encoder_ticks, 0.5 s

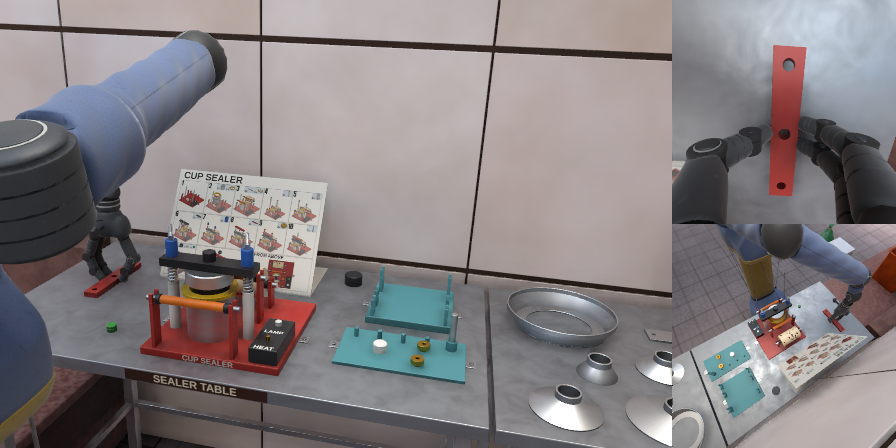R joints 103 -2 -125 80 -57 19 84, 802 158 22, 0 0 -100, 0 100 0, 31, tips 0 -26 176, 15 27 177, -15 27 177. Torso joints 612. Base. Camera -452 -700 659, 93 20 -32, 22 -97 4
3224,2021,628,2962,1398,2259,3005,31,0,-26,176,15,27,177,-15,27,177,612,0,0,2048

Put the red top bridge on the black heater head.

3300,2049,634,3024,1398,2299,2910,16,0,-8,169,15,13,173,-15,13,174,611,0,0,2048
